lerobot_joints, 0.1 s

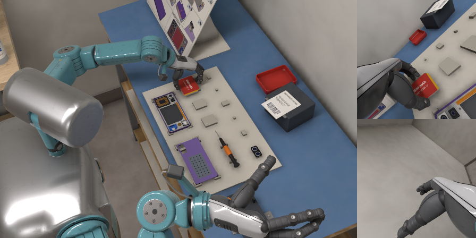R joints 4 103 62 124 47 -84 154, 439 -427 600, 98 15 15, 15 -99 -4, 96, tips 15 -12 123, 21 106 124, 4 106 125. L joints 46 61 -34 105 50 -69 32, 548 366 32, 0 0 -100, -100 -1 0, 61, tips 15 -9 124, 24 -85 126, 7 -85 125. Torso joints 261. Base. Camera 171 -765 1305, 17 61 -78, 92 -38 -9
{"right_j1.pos": 4.3, "right_j2.pos": 103.2, "right_j3.pos": 61.6, "right_j4.pos": 123.9, "right_j5.pos": 47.3, "right_j6.pos": -84.2, "right_j7.pos": 154.3, "right_grip.pos": 100, "right_thumb_x.pos": 15.0, "right_thumb_y.pos": -12.0, "right_thumb_z.pos": 123.1, "right_index_x.pos": 21.2, "right_index_y.pos": 105.6, "right_index_z.pos": 124.3, "right_middle_x.pos": 4.0, "right_middle_y.pos": 106.3, "right_middle_z.pos": 125.3, "left_j1.pos": 45.6, "left_j2.pos": 61.0, "left_j3.pos": -34.1, "left_j4.pos": 105.5, "left_j5.pos": 49.8, "left_j6.pos": -69.4, "left_j7.pos": 32.3, "left_grip.pos": 64, "left_thumb_x.pos": 15.1, "left_thumb_y.pos": -8.7, "left_thumb_z.pos": 124.4, "left_index_x.pos": 23.7, "left_index_y.pos": -85.0, "left_index_z.pos": 125.8, "left_middle_x.pos": 6.5, "left_middle_y.pos": -85.3, "left_middle_z.pos": 125.3, "t1.pos": 261.2, "forward.pos": 0.0, "left.pos": 0.0, "turn_left.pos": 0.0}

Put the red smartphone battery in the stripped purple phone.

{"right_j1.pos": 4.3, "right_j2.pos": 103.2, "right_j3.pos": 61.6, "right_j4.pos": 123.9, "right_j5.pos": 47.3, "right_j6.pos": -84.2, "right_j7.pos": 154.4, "right_grip.pos": 100, "right_thumb_x.pos": 15.0, "right_thumb_y.pos": -12.0, "right_thumb_z.pos": 123.1, "right_index_x.pos": 21.2, "right_index_y.pos": 105.6, "right_index_z.pos": 124.3, "right_middle_x.pos": 4.0, "right_middle_y.pos": 106.3, "right_middle_z.pos": 125.3, "left_j1.pos": 45.6, "left_j2.pos": 61.0, "left_j3.pos": -34.1, "left_j4.pos": 105.5, "left_j5.pos": 49.8, "left_j6.pos": -69.4, "left_j7.pos": 32.3, "left_grip.pos": 55, "left_thumb_x.pos": 15.1, "left_thumb_y.pos": -14.7, "left_thumb_z.pos": 124.4, "left_index_x.pos": 23.7, "left_index_y.pos": -82.0, "left_index_z.pos": 125.8, "left_middle_x.pos": 6.5, "left_middle_y.pos": -80.3, "left_middle_z.pos": 125.3, "t1.pos": 261.2, "forward.pos": 0.0, "left.pos": 0.0, "turn_left.pos": 0.0}
